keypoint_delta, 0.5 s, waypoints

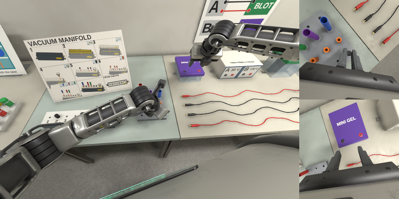R 227 372 482, 2 89 46, 100 0 -4, 50. L 53 476 286, 36 87 33, 67 0 -74, 13. Base. Head -18 54. Camera 537, 0 81 59, 100 0 0

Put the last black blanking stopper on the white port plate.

R500500500 L344407473463500539472500509 B500500500
